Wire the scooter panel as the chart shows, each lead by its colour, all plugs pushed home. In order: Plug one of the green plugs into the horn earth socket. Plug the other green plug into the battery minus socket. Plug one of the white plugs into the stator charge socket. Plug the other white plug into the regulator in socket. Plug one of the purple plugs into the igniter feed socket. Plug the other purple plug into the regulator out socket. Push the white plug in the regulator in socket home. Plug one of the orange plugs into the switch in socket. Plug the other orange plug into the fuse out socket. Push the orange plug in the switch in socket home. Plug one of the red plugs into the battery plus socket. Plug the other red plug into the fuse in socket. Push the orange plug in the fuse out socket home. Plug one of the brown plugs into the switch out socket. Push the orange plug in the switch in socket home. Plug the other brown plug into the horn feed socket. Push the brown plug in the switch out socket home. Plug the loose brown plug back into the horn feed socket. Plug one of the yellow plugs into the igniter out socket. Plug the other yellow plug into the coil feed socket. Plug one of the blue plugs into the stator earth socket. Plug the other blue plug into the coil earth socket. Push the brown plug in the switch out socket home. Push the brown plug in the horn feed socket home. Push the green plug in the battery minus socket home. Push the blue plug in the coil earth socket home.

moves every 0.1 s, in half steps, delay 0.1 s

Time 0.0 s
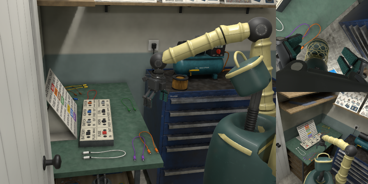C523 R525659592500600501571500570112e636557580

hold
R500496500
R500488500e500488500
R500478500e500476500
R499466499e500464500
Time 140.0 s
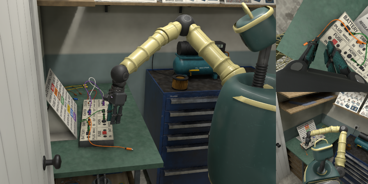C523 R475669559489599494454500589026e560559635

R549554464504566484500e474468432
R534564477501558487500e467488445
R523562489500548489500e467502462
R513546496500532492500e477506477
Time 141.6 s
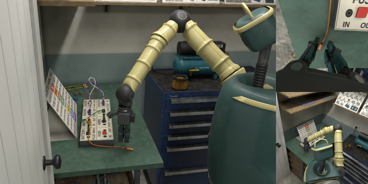C523 R486690552500600500512500599026e550557620

R499550501500508500500e477520492
R500548500e476524493
R499540501
R500526500
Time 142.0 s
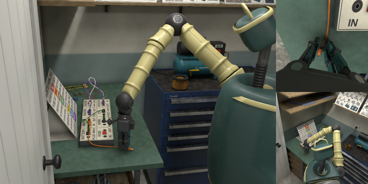C523 R486700553500600500515500599026e545561618

R501516499
hold
hold
R500502500500500500482
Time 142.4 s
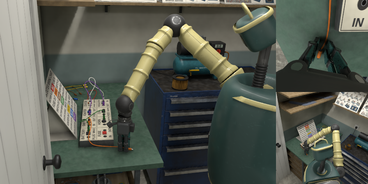C523 R486701552500600500515500599026e545562618

hold
hold
hold
hold
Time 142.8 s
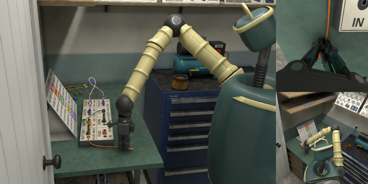C523 R486702552500600500515500599011e544562618

hold
R500492500500500500497
R500478500500500500497
R500458500500500500497
R501438499500500500497e530476515
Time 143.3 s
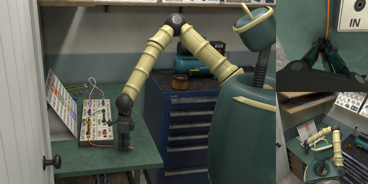C523 R486697553500600500515500599011e547560618

R499436499500500500497e530478518
R500454500500500500497
R500476500
R499490499
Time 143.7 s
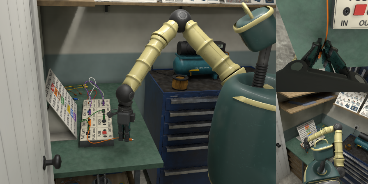C523 R486687552500600500515500599011e552556621

hold
hold
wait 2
R500486500500500503500
R500468500501500507500
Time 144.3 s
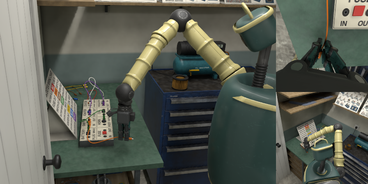C523 R486687552500600500515500599011e553555621

R494442506503500517500e542456497
R486428514504500527500e559444494
R466438531504500533500e557446491
R445456547506500534500e544456487
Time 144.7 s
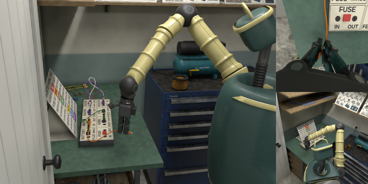C523 R483674555485599502515500599011e563544619

R435476554506500534500e528466480
R432490557506502537500e518470467
R432496557506502540500e508470455
R434500555506500537500e498472442
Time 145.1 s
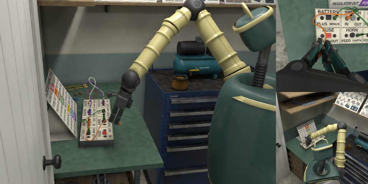C523 R469669567460591506516500599011e567538614

R442510547506500531500e487478436
R453520541506500528500e480512494
R461526534504500527500e475556571
R468542533504500527497e468588612
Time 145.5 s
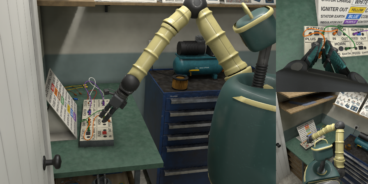C523 R458672576441580509515500599010e564541614

R476552527504500524500
R484538510503500517500e478576576
R494520500501500507497e489550548
R500512500500500503497e493526524
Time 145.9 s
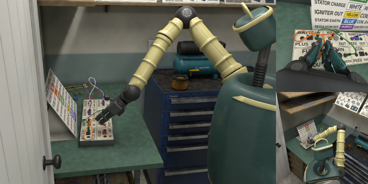C523 R453680581431571511515500599010e559555630

R499510501e494512509
Re496508504
R499502499
hold
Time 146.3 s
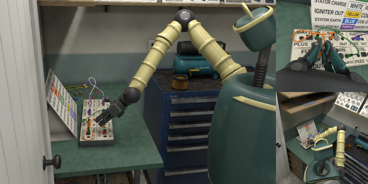C523 R453682581430571511515500599010e558557631

hold
hold
R496510501
R494520503
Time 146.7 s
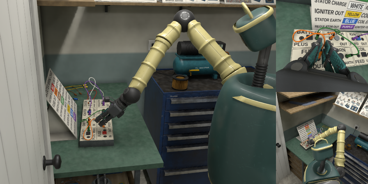C523 R453682581430571511515500599010e558558631

R497520503
R500514500
R504508499
R507506499
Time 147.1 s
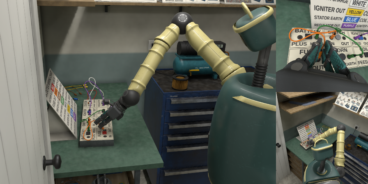C523 R452685581429570511515500599011e556561633

R511504497
R517502497
R521500496
R521500496
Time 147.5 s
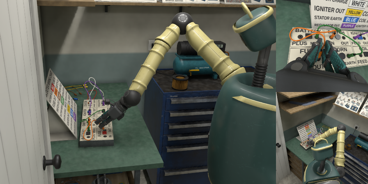C523 R454685581429570511515500599011e557561634

R518504496
R516504496
R516504496
R514506497500500497490
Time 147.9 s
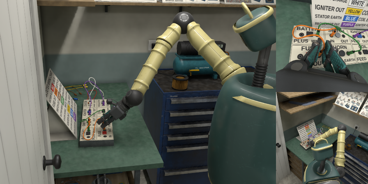C523 R456684581429570511515500599011e558560634

R507510499
R504514499
R504516499
R504518499
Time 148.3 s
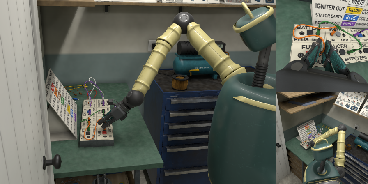C523 R457686580429570511515499599011e558561635

hold
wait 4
R503506500
R500502500499500496515
hold
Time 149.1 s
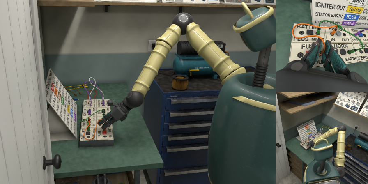C523 R457686581429570511515500599011e558561635

R500500500500500500500
hold
R503498500
R514486497500500497500e513474484
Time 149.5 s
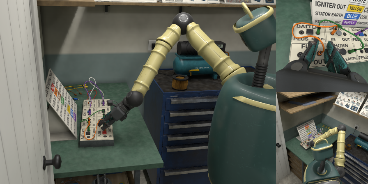C523 R457686581430571511515500599026e558561635

R525472494500500492500e524452473
R537460491497500480500e535424448
R541454493496500473500e542400415
R541454493496500470500e543398399
